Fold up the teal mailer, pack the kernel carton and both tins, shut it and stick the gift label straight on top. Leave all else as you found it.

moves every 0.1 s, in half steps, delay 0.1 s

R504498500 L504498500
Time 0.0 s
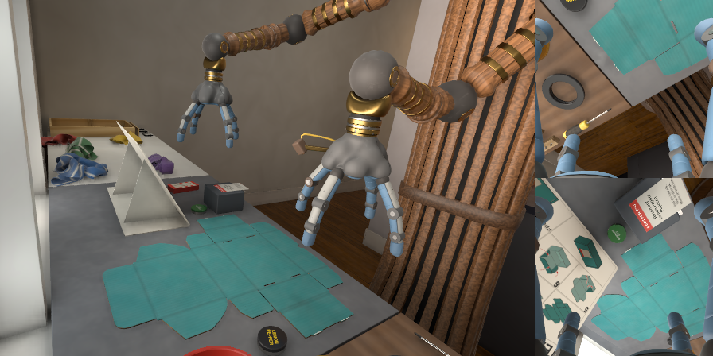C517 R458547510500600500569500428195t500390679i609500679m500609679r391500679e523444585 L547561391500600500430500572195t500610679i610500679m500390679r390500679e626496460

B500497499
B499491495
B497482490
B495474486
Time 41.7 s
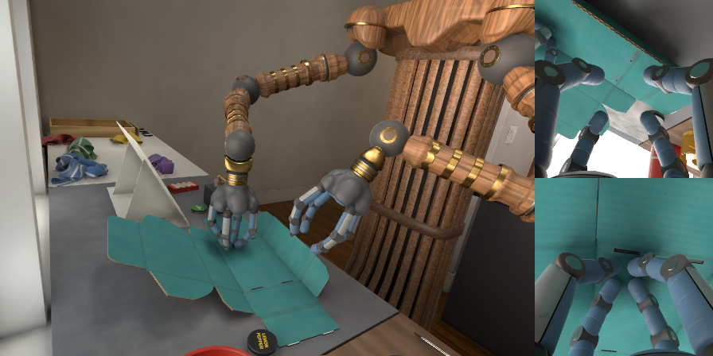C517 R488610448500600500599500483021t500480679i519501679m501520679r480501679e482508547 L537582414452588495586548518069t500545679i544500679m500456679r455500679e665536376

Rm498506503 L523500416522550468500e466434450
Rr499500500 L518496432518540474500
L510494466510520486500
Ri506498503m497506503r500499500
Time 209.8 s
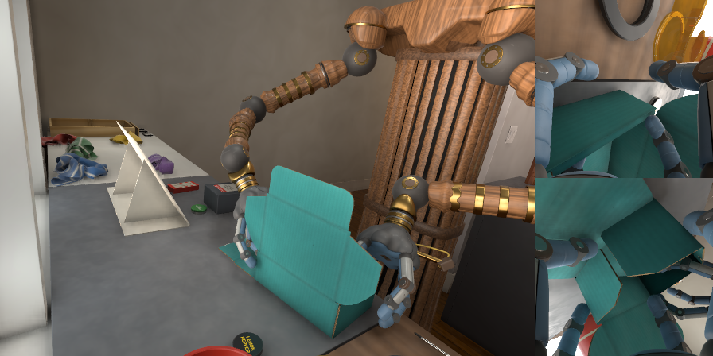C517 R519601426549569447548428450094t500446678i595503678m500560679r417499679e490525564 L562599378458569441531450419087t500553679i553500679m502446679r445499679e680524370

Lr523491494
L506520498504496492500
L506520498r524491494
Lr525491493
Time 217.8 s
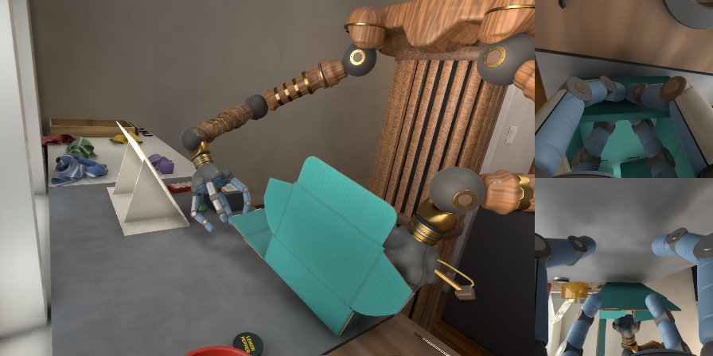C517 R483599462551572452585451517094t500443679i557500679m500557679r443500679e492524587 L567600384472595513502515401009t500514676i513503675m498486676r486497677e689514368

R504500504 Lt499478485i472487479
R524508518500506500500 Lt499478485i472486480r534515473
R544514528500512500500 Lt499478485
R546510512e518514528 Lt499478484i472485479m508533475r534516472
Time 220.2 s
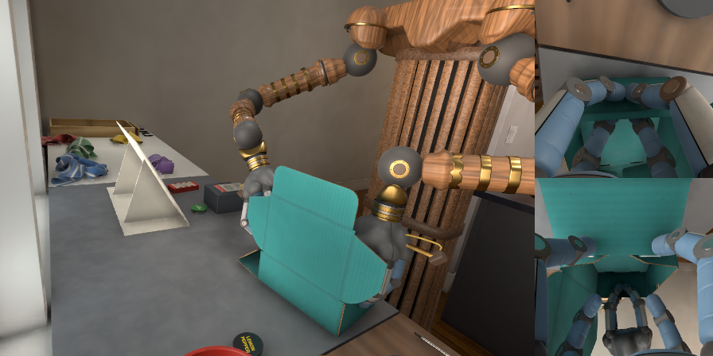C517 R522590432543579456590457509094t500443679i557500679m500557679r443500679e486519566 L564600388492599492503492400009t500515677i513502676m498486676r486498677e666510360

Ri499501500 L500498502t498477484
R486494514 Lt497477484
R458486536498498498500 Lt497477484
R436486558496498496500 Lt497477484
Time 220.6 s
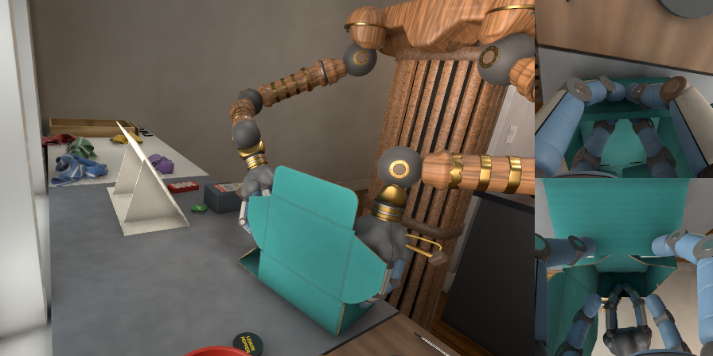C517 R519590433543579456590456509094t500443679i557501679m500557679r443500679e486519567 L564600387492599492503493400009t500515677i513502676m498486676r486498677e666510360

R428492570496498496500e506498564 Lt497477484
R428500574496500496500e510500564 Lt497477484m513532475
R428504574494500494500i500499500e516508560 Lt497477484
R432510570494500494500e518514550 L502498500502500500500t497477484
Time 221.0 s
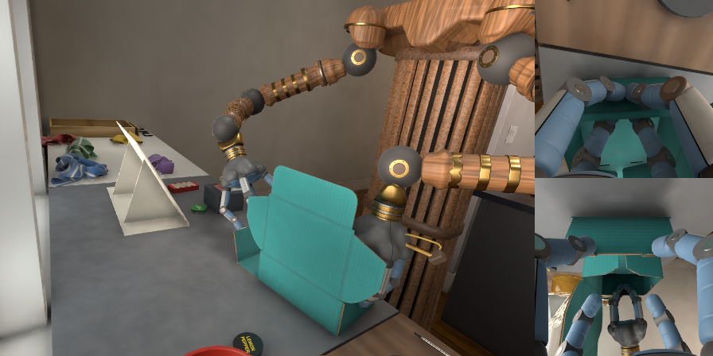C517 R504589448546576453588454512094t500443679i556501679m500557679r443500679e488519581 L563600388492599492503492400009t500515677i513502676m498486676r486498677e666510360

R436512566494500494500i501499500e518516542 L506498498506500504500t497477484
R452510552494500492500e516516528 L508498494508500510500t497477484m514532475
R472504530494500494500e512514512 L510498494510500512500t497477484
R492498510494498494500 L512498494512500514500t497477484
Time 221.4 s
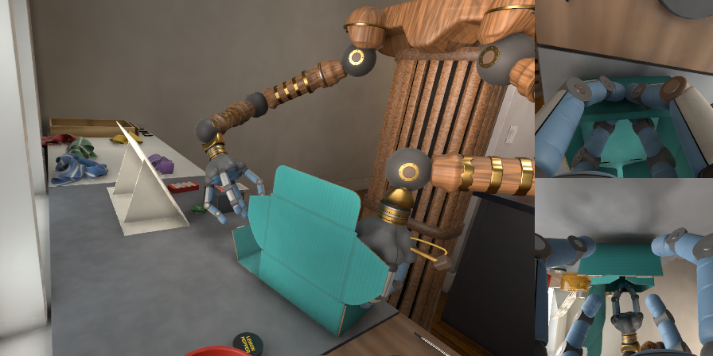C517 R492591460549571450586451514094t500443679i557500679m500557679r443500679e492522593 L564600387489599496503496400009t500515677i513502676m498486676r486498677e671511361

R502492500494500494500 L512500492514500516500t497477484i471480477
R508490494494500494500 L510500492514500516500t497477484
R512492492494500494500 L510500494514500514500t497477483
R512494490496500494500 L508500494512500512500t497477483m515532475
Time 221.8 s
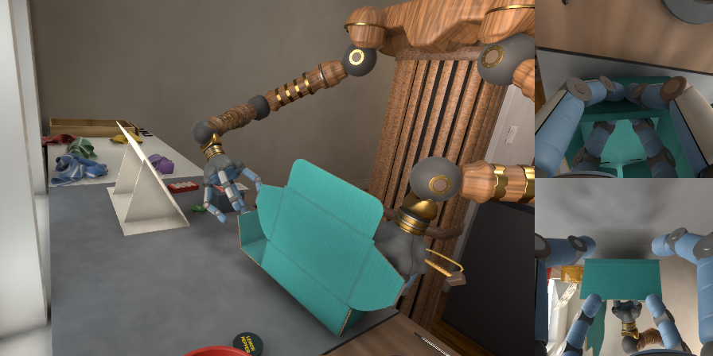C517 R492589460553566446583447517094t500443679i557500679m500557679r443500679e494525594 L566600385478597507503507400009t500515677i513502676m498486676r486498677e682512365

R510494492 L508500496510500512500t497477484
R508494496 L506500498508498508500t497477484
L504498500504498504500t497477484
Lt497477484r534520472
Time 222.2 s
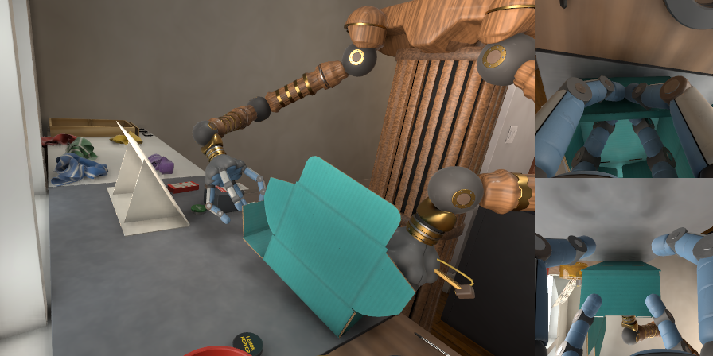C517 R494588458554564446582446518094t500443679i557500679m500557679r443500679e495526592 L567601385472595513503514401009t500515676i513502676m498486676r486498677e689514368

Lt497477484
Lt497477484m516532475
R506494496t500506500i494500500m500495500r505500500 Lt496477484
R514488486t500511500i489500500m500489500r511500500 Lt496477484
R518482480498498502500t500507498i490500498m500490498r510500498 Lt496477484
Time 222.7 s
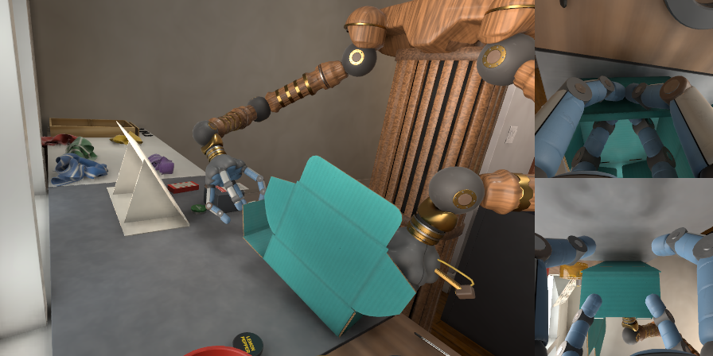C517 R494588458554564445582446517093t500444679i556500679m500556679r444500679e495526592 L567600385471595513503514401009t500515676i513502676m499486676r486498677e690514368

R520480480t500501500i499500500m500499500r501500500e490490484 Lt496477484
R520480480t500502500i498500500m500498500r502500500 Lt496477484
R520482480498498502500t500508499i489500498m500490498r510500498 Lt496477484
R522488478t500519493i473500490m500473490r527500490 Lt496477484m517532475
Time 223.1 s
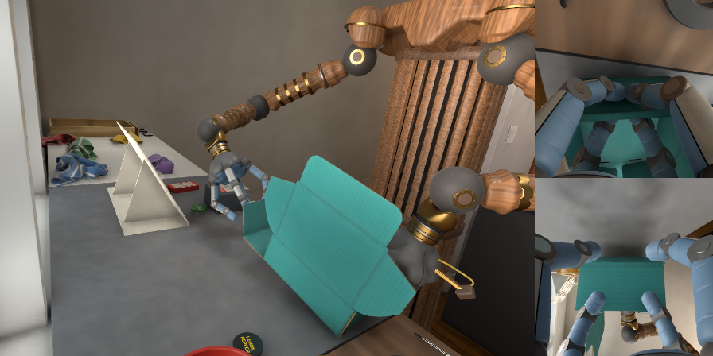C517 R498584453554564446582446519079t500451679i549500678m500549678r451500678e493525590 L567600384471595513503514401009t500515676i513502676m499486676r486498677e690514368

R528502474t500500501i500500501m500500501r500500501 Lt496477484
R536512470r492500503e498510472 Lt496477484
R540514466t500490504e498508470 Lt496477484
R538514466r492500503e498508468 Lt496477484
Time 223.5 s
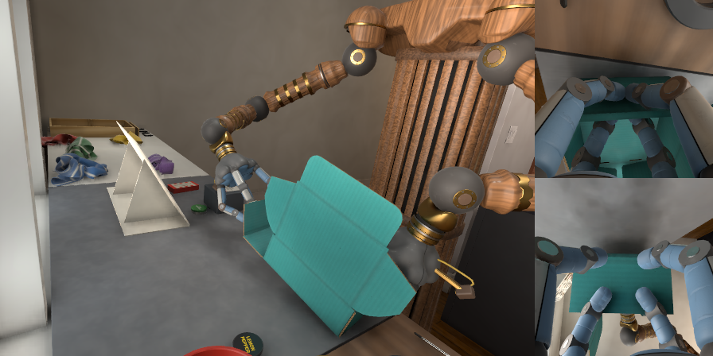C517 R504584447554564446582447520064t500457678i540500677m500540677r460500677e493526586 L567600385471595513503514401009t500515676i513502676m499486676r486498677e690514368

R538516466502500502500r497500501 Lt496477484
R538512468504502506500 Lt496477484
R540506468508502510500m500502500 Lt496477484m518532475
R536502472514500516500 Lt496477484
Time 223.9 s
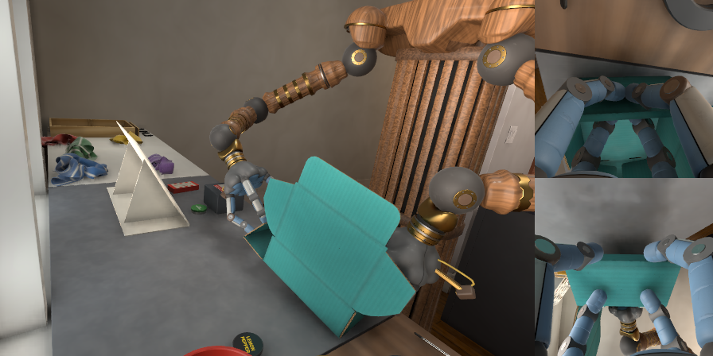C517 R512588439553566447583448519072t500454679i546500679m500545679r454500679e492527579 L567601384472595513503514401009t500515676i513503676m499486677r486498677e689514368

R526500480522500524500e456432438 Lt496477483
R516500488526502526500r501500500 Lt496477483m518532474
R510498494522502524500m501501501 L500498502t496477484
R510496496514500516500 Lt496477484
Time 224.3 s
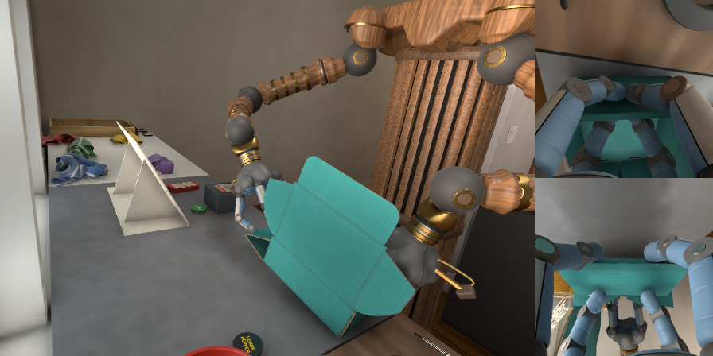C517 R516589435542580457591459511075t500453679i546500679m500547679r453500679e484515568 L567601384472595513503514401009t500515676i513503676m499486677r486498677e689514368

R508490496508498510500t500502500 Lt496477484
R506490498504498506500 Lt496477484
R504494500502500504500 Lt496477484r533520473
Rt500503499 Lt496477484
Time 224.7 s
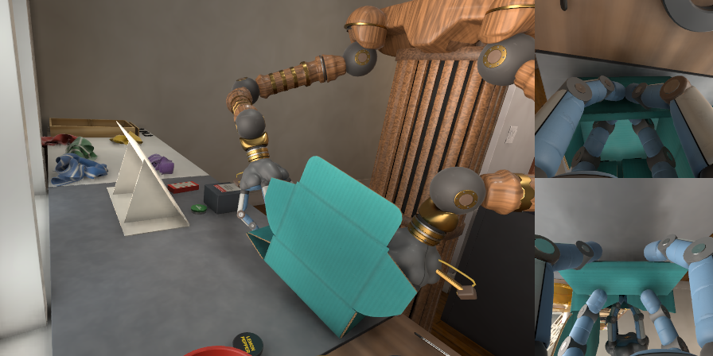C517 R517587434535587464594466508075t500452679i546500679m500546679r454500679e481509561 L567600384472595513503514401009t500515676i513503676m499486677r486498677e690514368

Rt500504499 Lt496477484
Lt496477484m519532474
Rt500504499i500501499 Lt496477484i470479476
R504494502 Lt495477484
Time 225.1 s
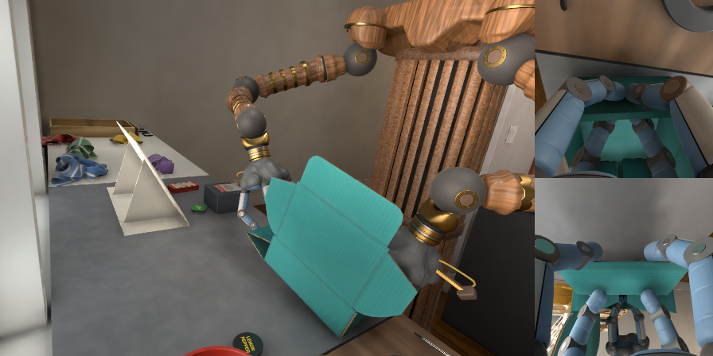C517 R517587434534587464594466507074t500452679i546500679m500546679r454500679e481508561 L567600384471595513503514401009t500515676i513503676m499486677r486498677e690514368

R506488500t500505499 Lt495477484
R506484498494498496500r499500500 Lt495477484
R504484500490498490500t500504499 Lt495476484
R502484502484498484500 Lt495476484
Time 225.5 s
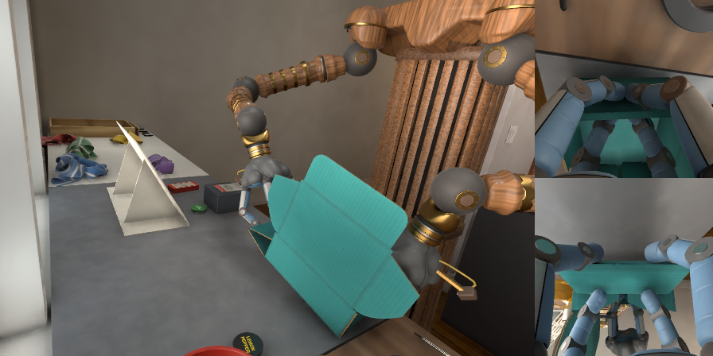C517 R518585433535586463593465508073t500454679i546500678m500547679r454500679e481508562 L567601384471595513503514401009t500515676i513503676m499486676r486498677e690514368

R500482502480500480500t500502499 Lt495476483
R500484504482500482500e520540534 Lt495476483
R502486502486500486500t500501499m499500500e516530522 Lt495476483
R504490500490500492500m499499500e510520510 Lt495476483
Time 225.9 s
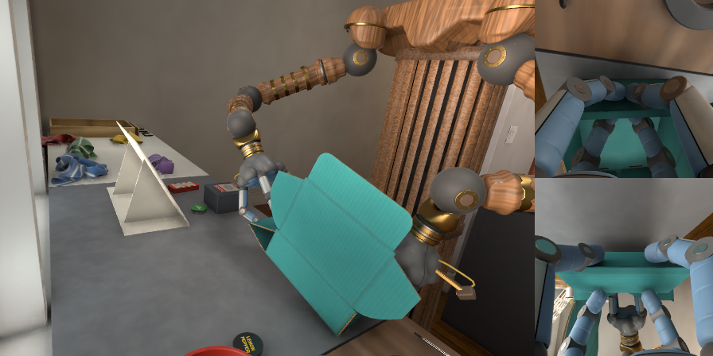C517 R518582433546576454588455513072t500456678i546500678m500547679r453500679e485516570 L567600384471595513503515401009t500515677i513503676m499486676r486498677e690514368

Rt500500499i500500501 Lt495476483
Rt500501500 Lt495476483
Rt500501500m500498499 Lt495476483
Rt500501501 Lt495476483m519532475
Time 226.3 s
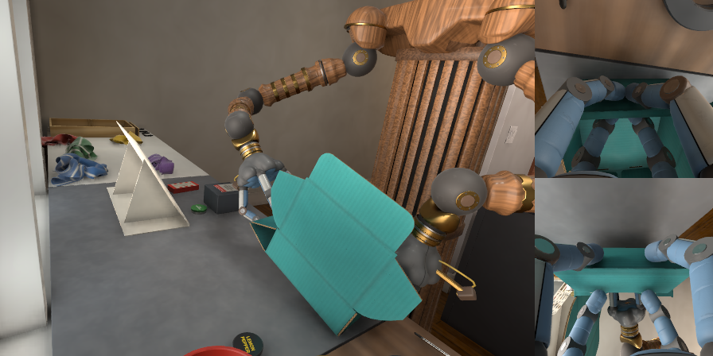C517 R519580432548572450587452515073t500454678i547500679m500547679r453500679e486518572 L567600384471595513503515401009t500515677i513503676m499486676r486498677e690514368

R502502502 L496498508494502494500t495476483
R502508502500498502500t500501500 L492496512488502486500t495476483
R500516504498498498500m501499500 L488494514484500484500t495476483
R500520506492500492500i499500499 L488494514482500484500t495476483
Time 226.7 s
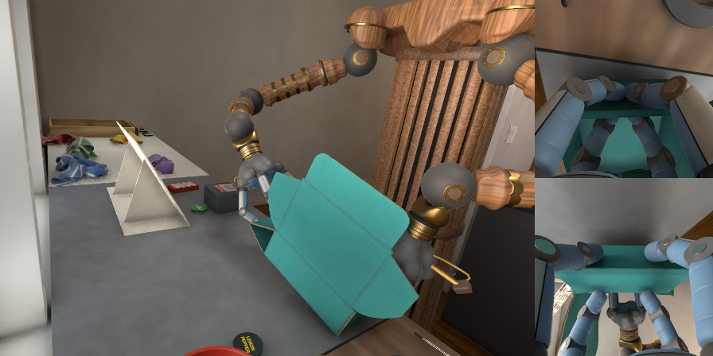C517 R519581433548573451587453515073t500453679i547500679m499546679r453500679e486519571 L567600385475596510503511401009t500515677i514503676m499486676r486498677e686513366

R504524504490500490500 L488496514484502484500t495475483
R510524500 L488498516486502484500t495475482m519531475
R516528494498500500500i498502499 L490498516486502484500t495475482
R520530490502500504500t500503499i499503499m501500500r501500500e502506480 L488498516486502484500t495474482
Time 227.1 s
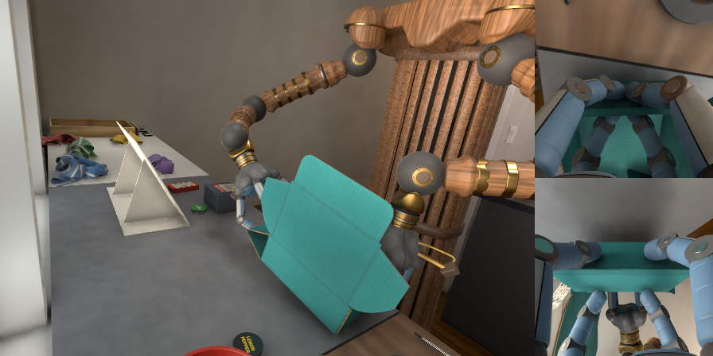C517 R518586433551568447584449517075t500451679i548498679m499546679r453500679e490525574 L565600386485599500504500400010t500516677i514503677m499486676r486498677e676511363

R526528484506500508500t500506498i494503498m501495499r506500498e492492466 L488498516488502486500t495474482
R524526482510500512500t500510497i488501497m500488496r512500496e486480456 L492498510490502488500t495475482
R520518484516500516500t500512496i483499495m500483494r516500494 L496498504492500492500t495475482
R522512486520500520500t500506499i490501498m500492498r507500498 L500498504496500496500t495475482
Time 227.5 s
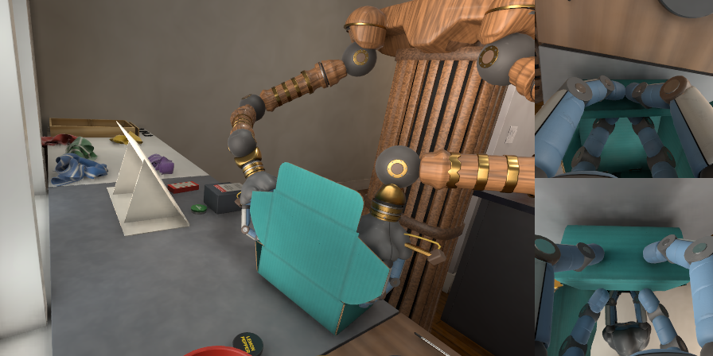C517 R522593430548573450587453514067t500455678i545499678m500542678r458500677e489524568 L563600388493599492503492400009t500515677i514503677m499486676r486498677e665510360

R516506490514500516500t500498500i500502500m500502501r498500501 Lt495475483r532520474
R506500496 Lt495475483
Rt500493502i511501503m501514504r488500504 Lt495475483
Rt500495502i511501504m501514504 Lt495475483
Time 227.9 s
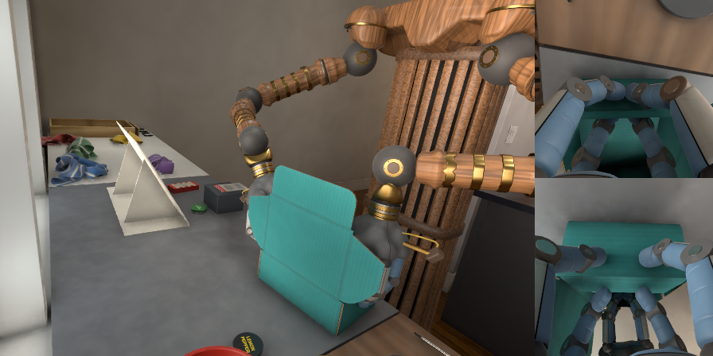C517 R524595428540582458591460510059t500458677i539499676m499537676r462500676e485517560 L563600388495599491503491400009t500515677i514503676m499486676r486498676e663510360

Ri510501503m501513503 Lt495475483
Ri503500501m501509502 Lt495475483
Rt500499501i499500500m500505501 Lt495475483
Ri497500499m500500501 Lt495475482
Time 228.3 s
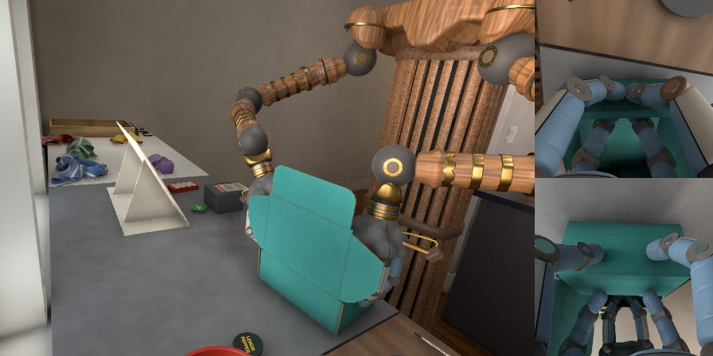C517 R524595428540582458591460510078t500454678i549500680m500551680r454500679e485518560 L563600388495599491503491400009t500515677i514503676m499486676r486498676e663509360

R506500500508502510500m500495499 Lt495475482
R516502498524506526500 Lt495475482
R520504494532508536500m500495498 Lt495475482
R516508490534504538500m500496499e491430378 Lt495475482
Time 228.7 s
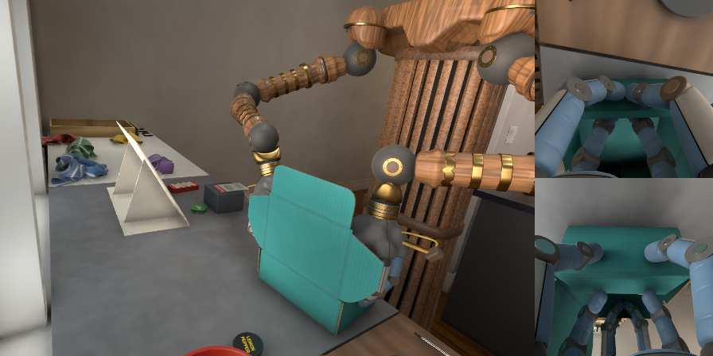C517 R525595428532588464594468505076t500453679i547500679m500549680r454500679e483513554 L563600388495599491503491400009t500515677i514503676m499486676r486498676e663509360

R514512490534502536500 Lt495475482i469479475
R510516492534502534500 Lt495475482
R506518496526502526500t500501499m500498500 Lt495475482
R500518500512500516500 Lt495475482m519531476
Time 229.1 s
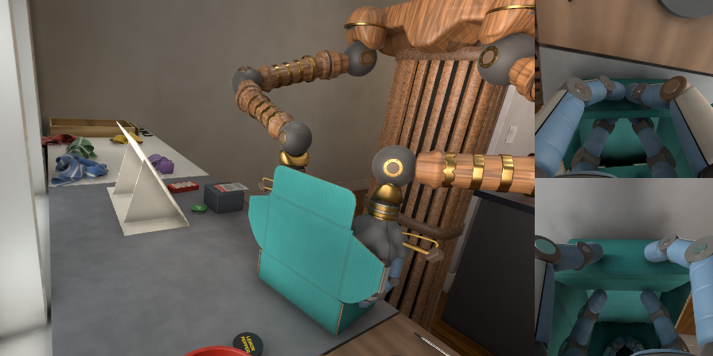C517 R527599427505599490600495497073t500453679i547499679m500546678r454500679e484500529 L563600388495599491503491400009t500515677i514503676m499486676r486498676e663510360

R496520504504500508500 Lt495475482
R496520506504500506500m500499500 Lt495475482
R496518508506500508500 Lt495475482
R496516508m501500500 Lt495475482
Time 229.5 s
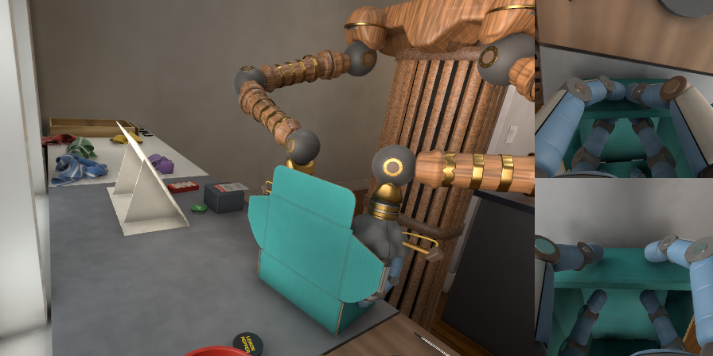C517 R526603427499600495600501497071t500454678i546500679m499545678r454500679e486500522 L563600388495599491503491400009t500515677i514503676m499486676r486498676e663510360

R496512506502500504500m502500501 Lt495475482
Lt495475482
R500502504m502500501 Lt495475482
Rm502500500 Lt495475482
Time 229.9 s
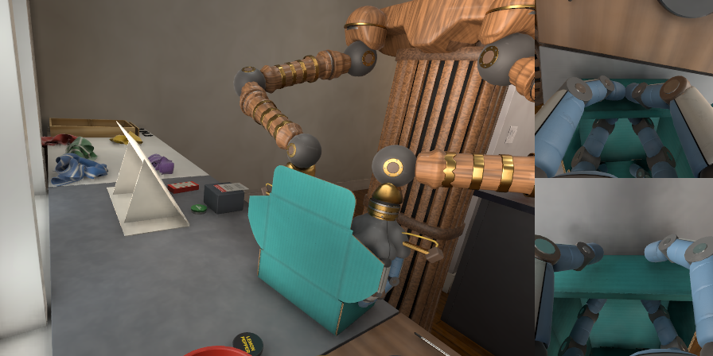C517 R525605428497600497600503496072t500454678i546500679m499546679r454500679e487501520 L563600388495599491503491400009t500515677i514503676m499486676r486498676e663510360

Lt495475482
Rm502499500r501500500 Lt495475482
R500500506t500504500i496500500m501499500r505500500 Lt495475482
R500500508 Lt494475482
R500500508t500504500i496500500r501500500 Lt494475482
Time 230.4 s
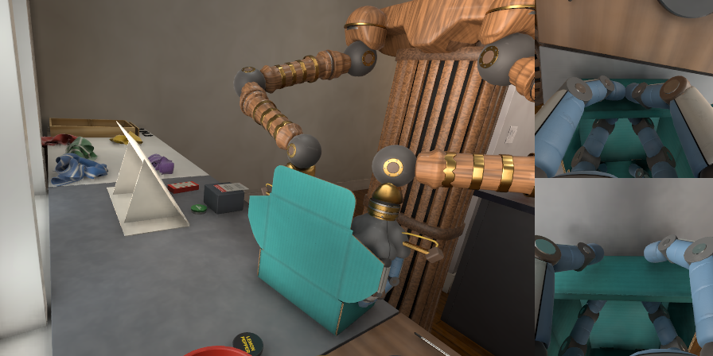C517 R525606428497600496600503496070t500456678i545500679m499546679r455500679e487501520 L563600388495599491503491400009t500515677i514503676m499486676r486498676e663510360

R498500506t500504500i495500500 Lt494475482
R498500506t500504500r499499499 Lt494475482
R498502506t500504500i496500500 Lt494475482
Rt500504500i495500500 Lt494475482
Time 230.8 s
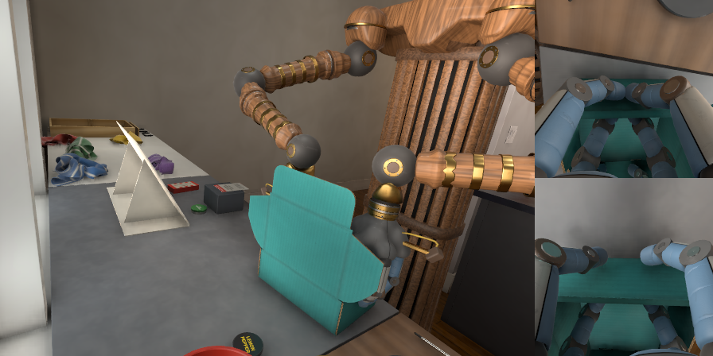C517 R525606429497600496600503497065t500461678i540500679m499546679r455500679e487501521 L563600388495599491503491400009t500515677i514503676m499486676r486498676e663510360

R498500506t500504500 Lt494475482
R498500506t500504500i495500500 Lt494475482
R498502506t500504500i495500500r499500500 Lt494475482
Rt500504500i495500500 Lt494475482
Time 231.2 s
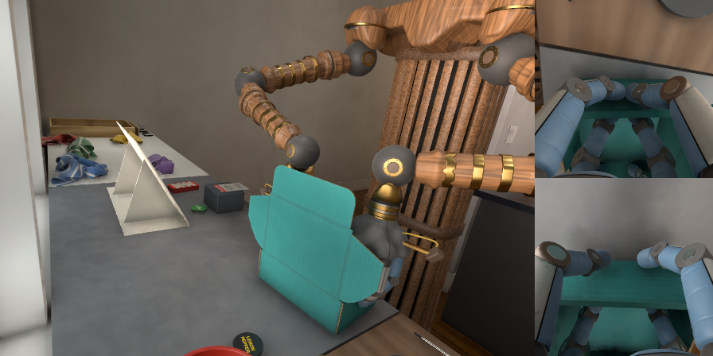C517 R525606429497600496600503496060t500466678i535500679m499546679r455500678e487501522 L563600388495599491503491400009t500515677i514503676m499486676r486498676e663510360

R498500504t500504500i495500500 Lt494475482
R498502504t500504500i495500500 Lt494475482
R498502506t500504500i495500500 Lt494475482
Rt500504500i495500500 Lt494475482
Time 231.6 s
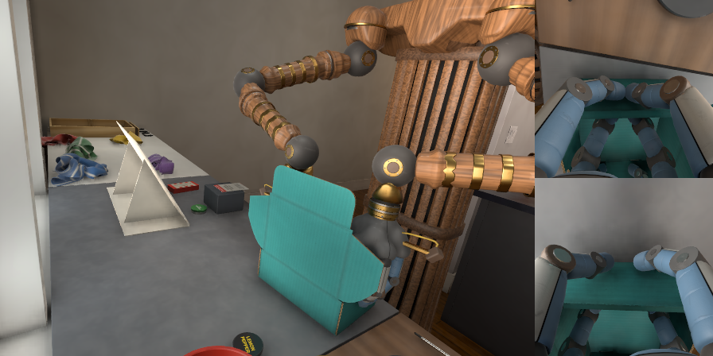C517 R524607429497600496600503496056t500471678i529500679m499546679r454500679e487501522 L563600388495599491503491400009t500515677i514503676m499486676r486498676e663510360

R498500506t500504500i495500500 Lt494475482
Rt500504500i495500500 Lt494475482
R498502506t500504501i495500500 Lt494475482
Rt500504501i495500500 Lt494475482
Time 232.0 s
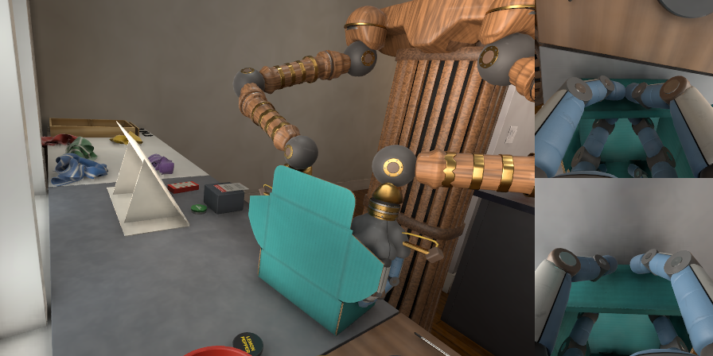C517 R524607430497600496600503496051t500476678i523500679m499546679r454500679e486502523 L563600388495599491503491400009t500515677i514503676m499486676r486498676e663510360

R498502504t500505500i495500499e502496492 Lt494475482
Rt500506500i494500500 Lt494475481
R500500504t500506500i495500500 Lt494475481
Rt500505500i495500500 Lt494475482
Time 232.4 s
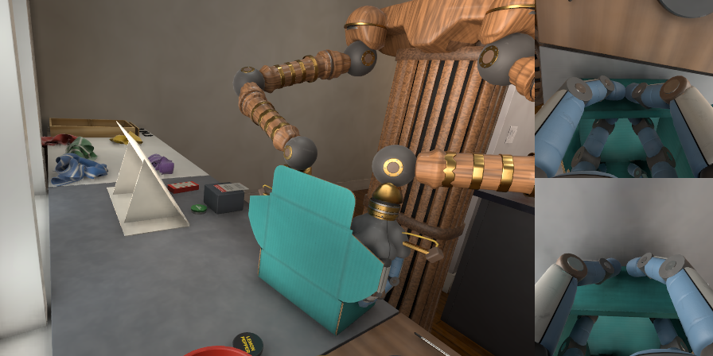C517 R524607430497600497600503497045t500481679i518500679m499546679r454500679e486501522 L563600388495599491503491400009t500515676i514503676m499486676r486498676e663510360

Rt500506500i494500500 Lt494475482
Rt500504498i495500497m501494498r504500499 Lt494475482
Rt500513491i481500487m502478492r520499493 Lt494475482
Rt500522484i469501476m502464483r534499485 Lt494475482
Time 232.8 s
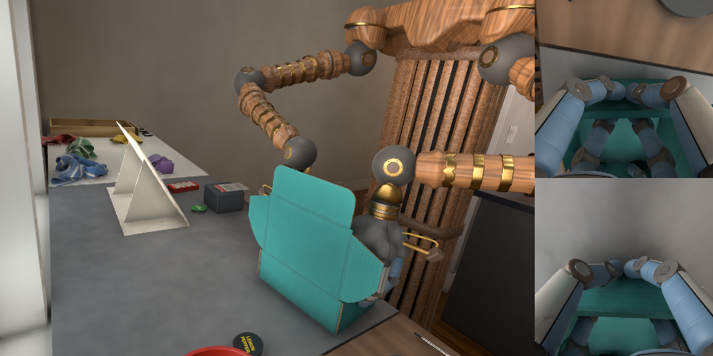C517 R523607431497600497600503496041t500486680i514500680m498546679r453501679e486501523 L563600388495599491503491400009t500515676i514503676m499486676r486498676e663510360

Rt500525481i466502473m502459479r539499481 Lt494475482
R500498504t500523484i468503476m505465483r533495484 Lt494475482
Rt500519487i472501479m508481492r518492492 Lt494475481i469479474
R502496500t500517488i471497478m506490496r509494496 Lt494475481
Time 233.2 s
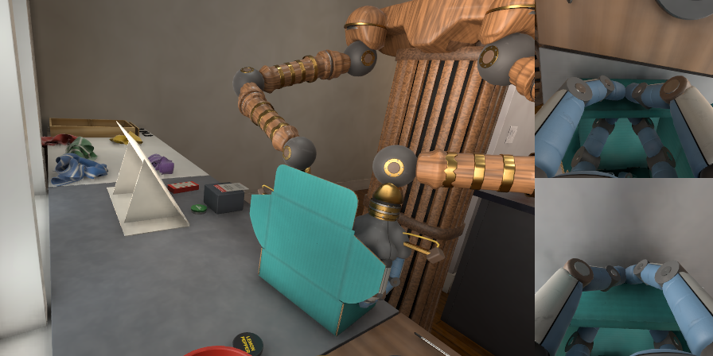C517 R523608431497600497600503496010t500493674i509503675m496522669r477503670e486501523 L563600388495599491503491400009t500515676i514503676m500486676r486498676e664509360

Rt500519487i469497476m506487494r512494494 Lt494475481
R502496502500500500500 Lt494475481
Lt494475481
Rm507487493 Lt494475482
R500496502r512494493 Lt494475482m518530476
Lt494475482
Rr512493493 Lt494475481
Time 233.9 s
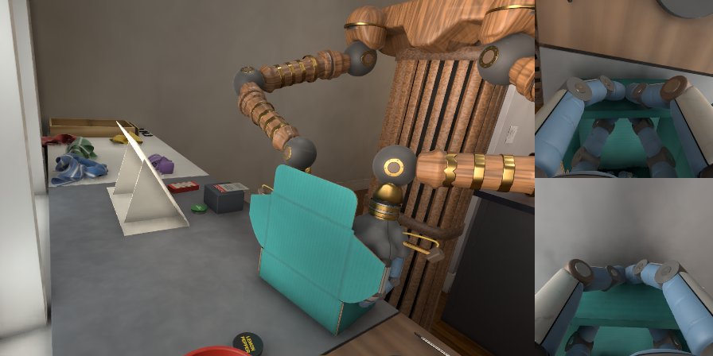C517 R523608431497600497600503497010t500493675i509503675m496522671r477503670e486501523 L563600388495599491503491400009t500515676i514503676m500486676r486498676e664509360

Lt494475482
Lt494475482
Rm508488493 Lt494475482
Lt494475482
Lt494475482
Rt500517487i471498478m504489494r511496494 Lt494475482
R502500502t500508495i486499492m503495498r505497498 Lt494475482
R502504502t500499500i500500501m501500500r499500500 Lt494475482
R504504500t500499500i501500500m500501500 Lt494475482
R504502500t500499499i501500499m500502500r498500500 Lt494475482
R504502500t500499499i501501499m500502500r498500500 Lt494475482
